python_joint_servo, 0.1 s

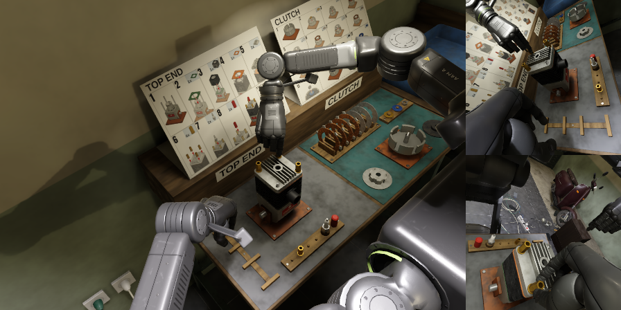R joints 97 17 -102 66 137 -84 -92, 462 -33 1081, 0 -1 -100, -72 70 -1, 0, tips 14 36 124, 18 58 126, 7 44 67, -10 40 59, -21 40 53. L joints 103 81 -101 129 102 -54 -16, 339 237 1091, 0 0 -100, -50 87 0, 13, tips 15 -27 124, 15 -67 126, 7 -43 74, -10 -40 66, -21 -39 60. Torso joints 393. Base. Camera -42 435 1787, 58 -37 -72, -62 -78 -10
right.servo_j([1.689, 0.302, -1.779, 1.148, 2.385, -1.472, -1.610])
right.gripper.move(0.000)
right.move_thumb(0.014, 0.036, 0.124)
right.move_index(0.018, 0.058, 0.126)
right.move_middle(0.007, 0.044, 0.067)
right.move_ring(-0.010, 0.040, 0.059)
right.move_little(-0.021, 0.040, 0.053)
left.servo_j([1.791, 1.412, -1.758, 2.244, 1.783, -0.947, -0.272])
left.gripper.move(0.013)
left.move_thumb(0.015, -0.027, 0.124)
left.move_index(0.015, -0.067, 0.126)
left.move_middle(0.007, -0.043, 0.074)
left.move_ring(-0.010, -0.040, 0.066)
left.move_little(-0.021, -0.039, 0.060)
torso.move(0.393)
base.move(0.000, 0.000, 0.000)

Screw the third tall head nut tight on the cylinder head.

right.servo_j([1.759, 0.478, -1.852, 1.437, 2.335, -1.051, -1.109])
right.move_thumb(0.019, 0.052, 0.118)
right.move_index(0.019, 0.038, 0.118)
right.move_middle(0.007, 0.044, 0.064)
right.move_ring(-0.010, 0.040, 0.058)
right.move_little(-0.021, 0.040, 0.052)
left.servo_j([1.793, 1.413, -1.757, 2.243, 1.786, -0.949, -0.274])
left.move_thumb(0.015, -0.028, 0.124)
left.move_index(0.015, -0.066, 0.126)
left.move_middle(0.007, -0.043, 0.075)
